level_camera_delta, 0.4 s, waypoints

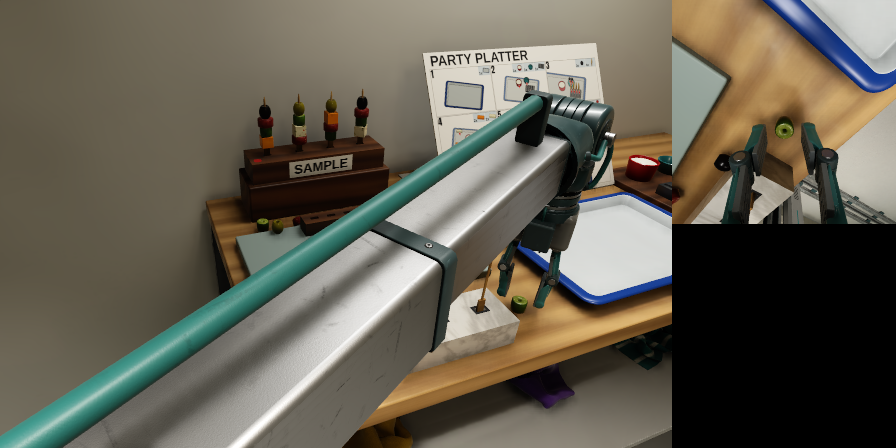R 267 406 513, 0 100 0, 87 0 -49, 36. Base. Camera 442, 1 52 86, 100 -3 0

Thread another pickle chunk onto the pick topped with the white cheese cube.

R500518500500498500478 B500500500
